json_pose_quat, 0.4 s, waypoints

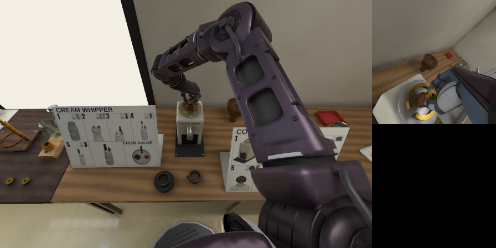R 561 -223 263, 0 0 -100, -8 -100 0, 16, tips 14 25 104, 20 53 105, 5 54 105, -8 34 52, -17 33 48. Base. Head -22 51. Camera 123 -30 703, 58 -23 -78, -37 -93 0
{"arm": {"position": [0.561, -0.223, 0.263], "rotation": [0.001, 0.999, -0.039, 0.002], "gripper": 0.016, "thumb": [0.014, 0.025, 0.104], "index": [0.020, 0.053, 0.105], "middle": [0.005, 0.054, 0.105], "ring": [-0.008, 0.034, 0.052], "little": [-0.017, 0.033, 0.048]}, "base": [0.000, 0.000, 0.000], "head": [-0.381, 0.894]}

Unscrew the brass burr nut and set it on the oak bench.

{"arm": {"position": [0.561, -0.223, 0.264], "rotation": [-0.002, 0.937, 0.350, -0.002], "gripper": 0.001, "thumb": [0.015, 0.043, 0.098], "index": [0.019, 0.044, 0.102], "middle": [0.005, 0.045, 0.101], "ring": [-0.008, 0.034, 0.051], "little": [-0.017, 0.033, 0.045]}}
